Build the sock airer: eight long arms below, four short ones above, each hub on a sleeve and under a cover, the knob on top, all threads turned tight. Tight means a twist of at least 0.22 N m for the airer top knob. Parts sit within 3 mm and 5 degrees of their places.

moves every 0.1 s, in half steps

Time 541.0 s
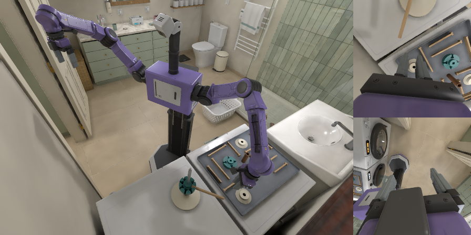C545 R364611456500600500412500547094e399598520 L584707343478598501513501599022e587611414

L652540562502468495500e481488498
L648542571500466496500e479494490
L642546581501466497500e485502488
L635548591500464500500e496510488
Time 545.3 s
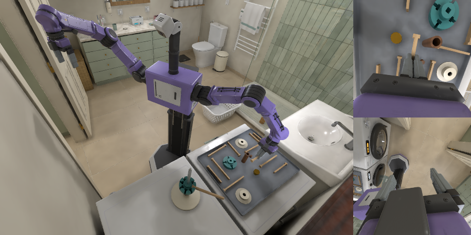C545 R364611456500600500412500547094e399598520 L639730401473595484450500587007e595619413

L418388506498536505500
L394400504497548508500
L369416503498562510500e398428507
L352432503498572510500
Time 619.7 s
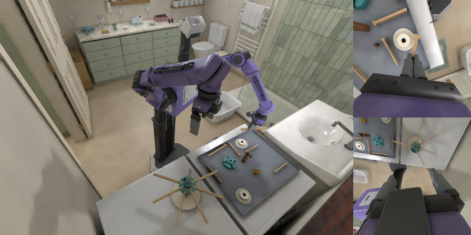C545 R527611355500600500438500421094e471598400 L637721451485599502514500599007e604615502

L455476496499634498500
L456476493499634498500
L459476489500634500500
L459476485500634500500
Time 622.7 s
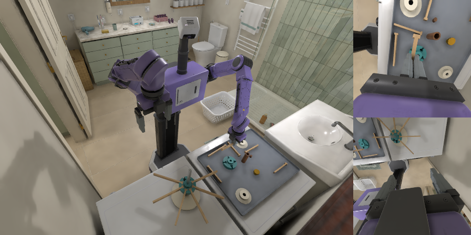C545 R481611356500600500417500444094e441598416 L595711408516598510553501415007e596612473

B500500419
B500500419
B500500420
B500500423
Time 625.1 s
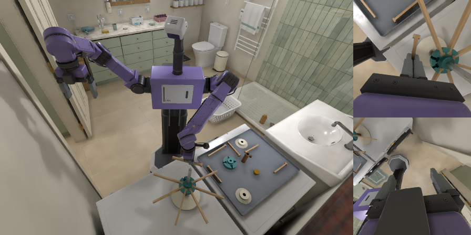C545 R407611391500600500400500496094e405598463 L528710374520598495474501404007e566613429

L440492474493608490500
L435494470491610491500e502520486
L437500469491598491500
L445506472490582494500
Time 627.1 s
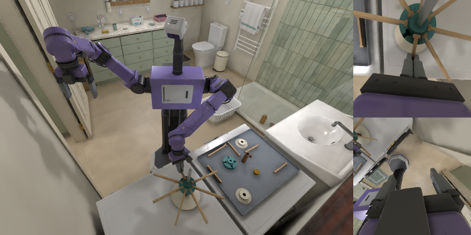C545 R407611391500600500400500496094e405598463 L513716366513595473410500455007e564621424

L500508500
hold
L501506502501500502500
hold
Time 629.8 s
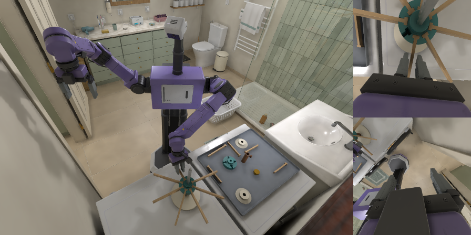C545 R407611391500600500400500496094e405598463 L513718366513595473411499455022e564622424

L522430512508496503500
L541418520514494506500
L568408533522486512500
L591404548526478516500
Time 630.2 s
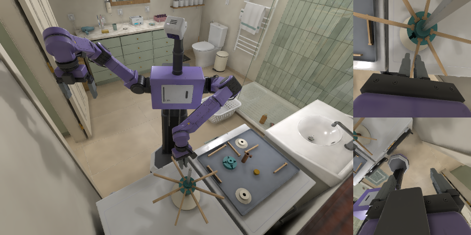C545 R407611391500600500400500496094e405598463 L518706368511597479412499453015e572616427

L610410563527466518500
L624424576527456518500e626462568
L632446588522444516500
L634468596518434513500
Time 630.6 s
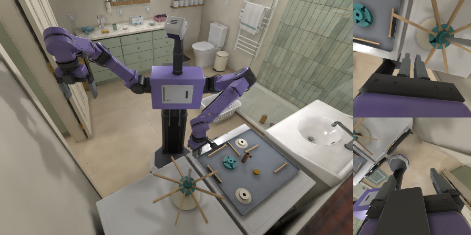C545 R407611391500600500400500496094e405598463 L537693378504600493424498435015e591610437

L634494601512426510500
L629518605507418505500
L624544608504414498500e574482597
L618564609500410491500e552482586
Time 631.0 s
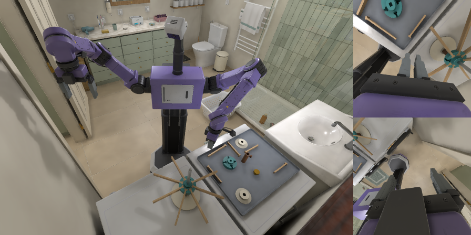C545 R407611391500600500400500496094e405598463 L557694393502600498456499410015e607605453

L608584607500410487500e524480566
L600598604500408482500e497474542
L589610601502410477500e468474507
L581620598504414473500
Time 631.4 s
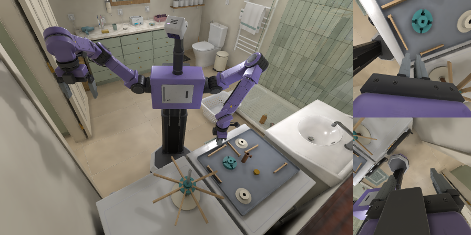C545 R407611391500600500400500496094e405598463 L573708409510599500504500400015e609602461

L571626592508420471500
L563630585509426473500
L549622571509438478500e430530397
L535610556509452482500e443546401
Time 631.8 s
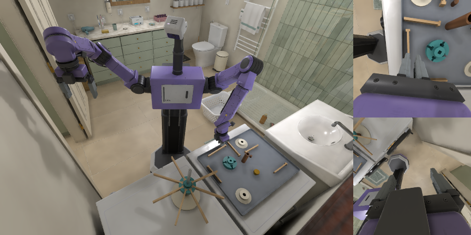C545 R407611391500600500400500496094e405598463 L584728422522597511544500410015e597602449

L522586538505468488500e460546421
L512564523504482494500
L506538512
hold
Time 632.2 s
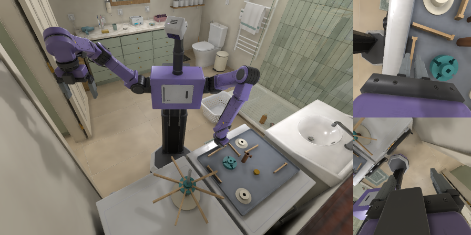C545 R407611391500600500400500496094e405598463 L586740427525595517556500417015e592609438

L501506502
hold
hold
L499510498500498500500
L499522498
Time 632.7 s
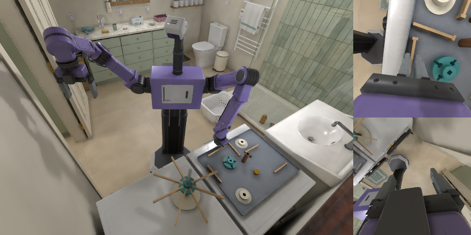C545 R407611391500600500400500496094e405598463 L587741427525595517556500417015e592609437

L499536498
L499546498499500498500
L501544497
L500538500
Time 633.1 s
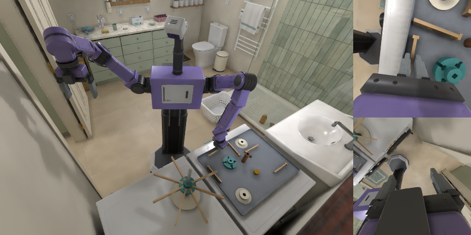C545 R407611391500600500400500496094e405598463 L586747427526595517557500418015e589614432

L500524500500500500500
hold
hold
L500502500500500500485
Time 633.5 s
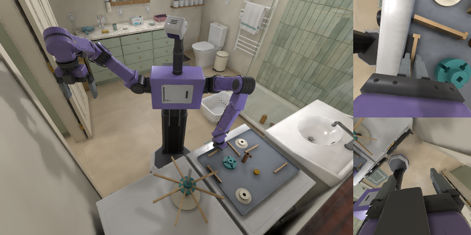C545 R407611391500600500400500496094e405598463 L586750427526595517557500418015e587617430

hold
L500500500
hold
hold
hold
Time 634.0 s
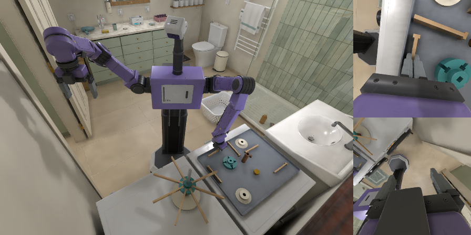C545 R407611391500600500400500496094e405598463 L586751427526595517557500418007e587617430

L500488500
L500472500
L500452500e523464537
L500438500500502500500
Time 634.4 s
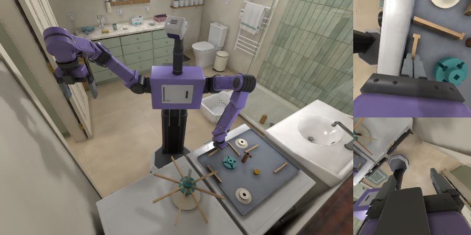C545 R407611391500600500400500496094e405598463 L587747427526595517557500418007e589614432

L500434491502508499500
L497434477502516499500
L494434452503534496500
L487430426504554494500
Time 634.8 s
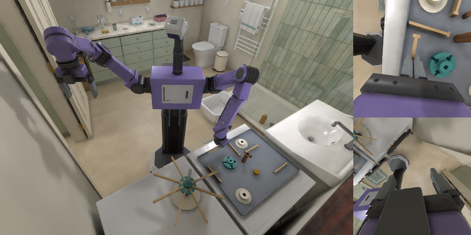C545 R407611391500600500400500496094e405598463 L586737424527595516550500413007e592607440

L475424398504580491500e497478520
L463420378502600490500e496484513
L448420367500614491500e500490509
L436424364498622492500e505496506
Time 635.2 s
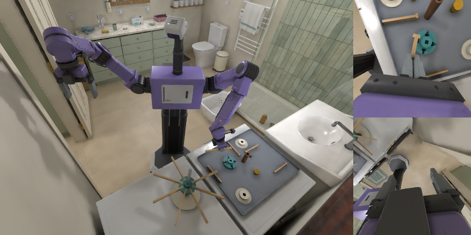C545 R407611391500600500400500496094e405598463 L581725407536593502504500400007e592604442

L423430369497626495500e514504502
L413436376498628496500e524514499
L401444384497630499500e533524494
L390450394498630501500e537534488
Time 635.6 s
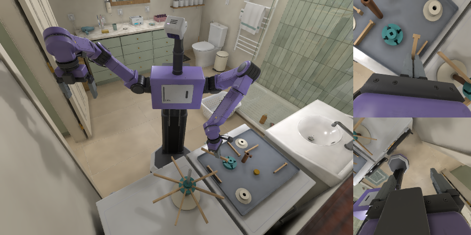C545 R407611391500600500400500496094e405598463 L568715387531592478440501420007e594606442

L379458407501630502500e537544479
L373464416502630504500
L368474430506624504500
L368484443507618505500
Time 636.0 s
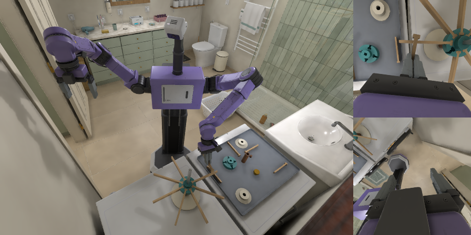C545 R407611391500600500400500496094e405598463 L549709374510593465403502477007e599613438

L381498459509600504500
L400510474508582503500
L427520485505556502500
L454524494504536503500
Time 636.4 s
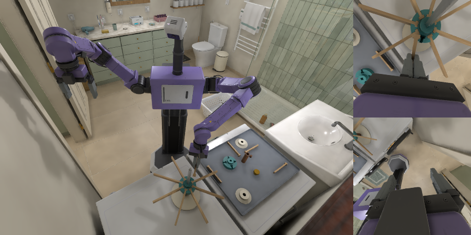C545 R407611391500600500400500496094e405598463 L533709368493595469403501524007e597621431

L475520499
L489512501501508502500
hold
hold
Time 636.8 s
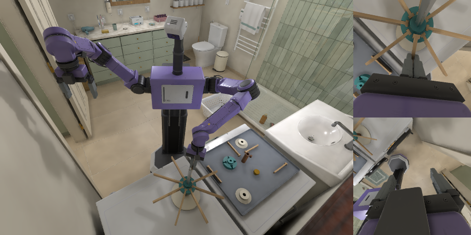C545 R407611391500600500400500496094e405598463 L530711368490595471405500532007e596623429

hold
L498508496
L499514494e497514490
L498520492
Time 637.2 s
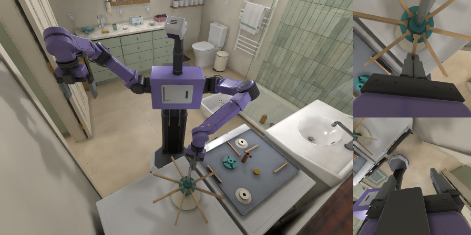C545 R407611391500600500400500496094e405598463 L529713368490595471405500532007e596624429

L499520494
L498518496
L499518498
L500514500
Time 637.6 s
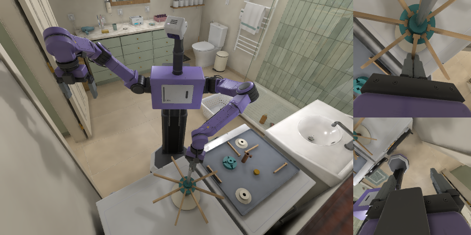C545 R407611391500600500400500496094e405598463 L529716367490595471405500532007e595626427

L500512500
L500510500
L500508500
L500506500
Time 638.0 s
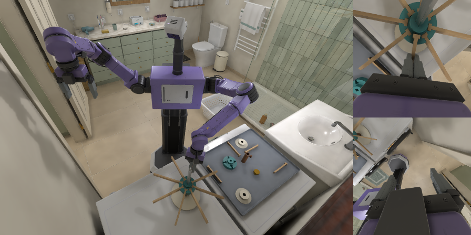C545 R407611391500600500400500496094e405598463 L529717367490595471405500532007e595626427

hold
hold
hold
L501504502
L501508502
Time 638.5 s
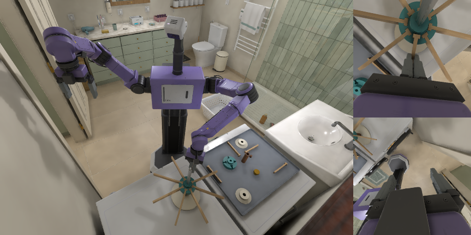C545 R407611391500600500400500496094e405598463 L529718367490595471405500532007e595627427

L501512502
L500516500
L500516500
L500514500
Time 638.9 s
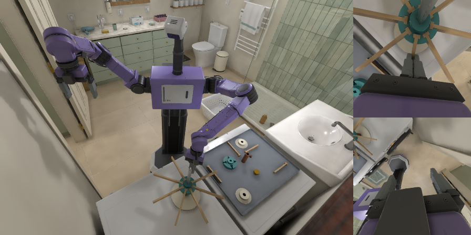C545 R407611391500600500400500496094e405598463 L529720367490595471405500532007e594628426

hold
hold
hold
hold
L500502500
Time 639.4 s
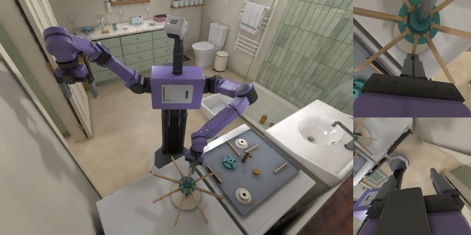C545 R407611391500600500400500496094e405598463 L529721367490595470405500532007e594628426

L500502500502500499515
hold
hold
hold
L500492500
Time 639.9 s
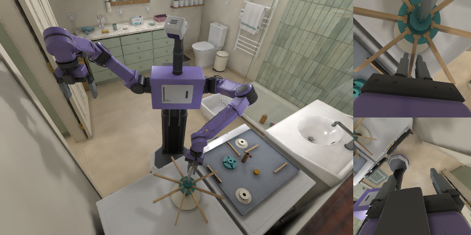C545 R407611391500600500400500496094e405598463 L529721367490595471405500532022e594628426

L500480500
L501466502
L501456502500498500500
L510450506500490500540e512476519
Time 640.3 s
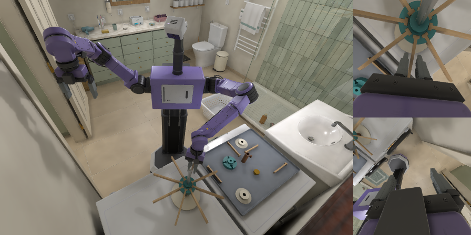C545 R407611391500600500400500496094e405598463 L529717367490595471405500532022e595626427

L525448510500476500540e515466526
L550448519498456501540e519454537
L577450533497432499500e521438550
L602456547497410499500
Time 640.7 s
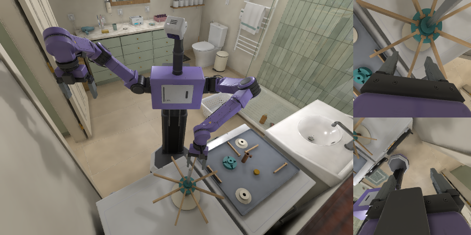C545 R407611391500600500400500496094e405598463 L535709369496595469401500513070e597620432

L624460563495390498500
L640470573492378497500
L650478583490372494500e493422580
L653488591488370490500e483428573
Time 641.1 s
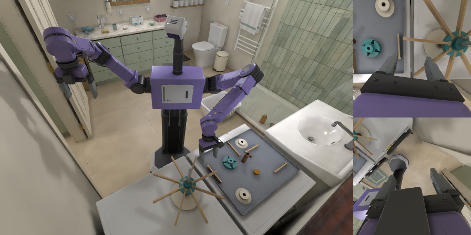C545 R407611391500600500400500496094e405598463 L555704379515594469411499454070e599607444

L657498598488370486500e472436564
L657508602491370482500e460444549
L655516608491372478500e453456535
L651524612495376476500
